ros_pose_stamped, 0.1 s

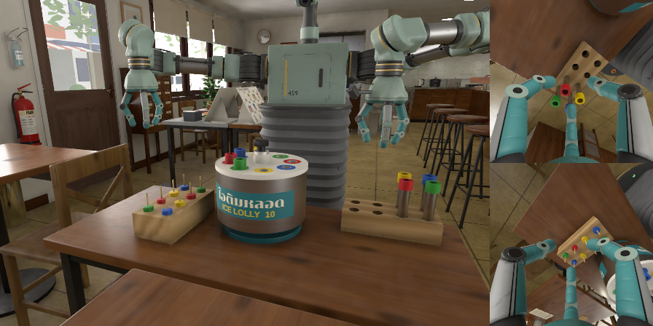R 439 -439 1008, 0 1 -100, -16 99 1, 56, tips 0 -36 147, 31 18 147, -31 18 147. L 432 220 981, 1 -1 -100, -50 -87 0, 56, tips 0 36 146, 31 -18 147, -31 -18 147. Base. Camera 1276 107 1129, -93 -26 -25, -27 96 -1
right_pose: {position: {x: 0.4392, y: -0.4388, z: 1.0085}, orientation: {x: -0.081, y: 0.997, z: 0.003, w: 0.002}}
right_gripper: {position: 0.0560}
right_thumb: {thumb_x: 0.0000, thumb_y: -0.0360, thumb_z: 0.1466}
right_index: {index_x: 0.0315, index_y: 0.0177, index_z: 0.1465}
right_middle: {middle_x: -0.0312, middle_y: 0.0178, middle_z: 0.1467}
left_pose: {position: {x: 0.4322, y: 0.2197, z: 0.9813}, orientation: {x: 0.966, y: -0.259, z: 0.004, w: 0.002}}
left_gripper: {position: 0.0561}
left_thumb: {thumb_x: 0.0000, thumb_y: 0.0361, thumb_z: 0.1461}
left_index: {index_x: 0.0311, index_y: -0.0181, index_z: 0.1466}
left_middle: {middle_x: -0.0314, middle_y: -0.0177, middle_z: 0.1468}
base: {forward: 0.0000, left: 0.0000, turn_left: 0.000}

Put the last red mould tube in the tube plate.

right_pose: {position: {x: 0.4390, y: -0.4384, z: 1.0087}, orientation: {x: -0.081, y: 0.997, z: 0.003, w: 0.002}}
right_gripper: {position: 0.0561}
right_thumb: {thumb_x: 0.0000, thumb_y: -0.0356, thumb_z: 0.1459}
right_index: {index_x: 0.0317, index_y: 0.0179, index_z: 0.1466}
right_middle: {middle_x: -0.0304, middle_y: 0.0181, middle_z: 0.1462}
left_pose: {position: {x: 0.4164, y: 0.2799, z: 0.9453}, orientation: {x: 0.965, y: -0.263, z: -0.002, w: -0.002}}
left_gripper: {position: 0.0563}
left_thumb: {thumb_x: 0.0000, thumb_y: 0.0362, thumb_z: 0.1460}
left_index: {index_x: 0.0309, index_y: -0.0178, index_z: 0.1468}
left_middle: {middle_x: -0.0317, middle_y: -0.0179, middle_z: 0.1468}
base: {forward: -0.0002, left: -0.0001, turn_left: 0.000}
